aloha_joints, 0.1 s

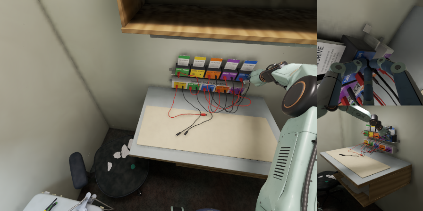R joints 22 51 60 -143 -24 -48, 772 -251 1027, 70 -4 -71, -71 2 -70, 8, tips 0 -16 147, 10 1 143, -10 1 143. Torso joints 306. Base. Head 8 50. Camera 44 221 1555, 64 9 -76, 14 -99 0
[0.380, 0.897, 1.055, -2.496, -0.424, -0.832, 0.06, 0.000, -0.016, 0.147, 0.010, 0.001, 0.143, -0.010, 0.001, 0.143, 0.306, 0.000, 0.000, 0.000, 0.141, 0.871]

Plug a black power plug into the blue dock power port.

[0.378, 0.911, 1.031, -2.512, -0.430, -0.814, 0.01, 0.000, -0.020, 0.148, 0.001, -0.001, 0.139, 0.000, -0.002, 0.138, 0.306, 0.000, 0.000, 0.000, 0.141, 0.872]
